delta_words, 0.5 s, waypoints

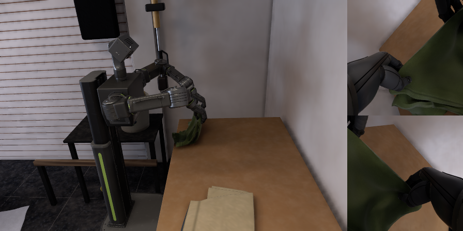R 100 741 1447, -5 100 0, 100 5 -5, 5, tips 15 35 102, 17 53 105, 3 52 104, -11 50 103, -23 49 92. L 112 739 1602, -6 100 1, -98 -6 21, 1, tips 15 -37 102, 16 -52 106, 3 -50 105, -11 -45 102, -23 -45 92. Base. Camera 888, -3 43 90, 100 8 0

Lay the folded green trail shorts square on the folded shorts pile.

R left 3 up 76 near 1 cw 1 tipleft 1 close 5t501522488i500484494m500494497r501499500l500500500 L left 1 up 76 near 1 cw 1 tipleft 2 close 1t501481489i500517493m501508496r500501499l500499500 B501500501
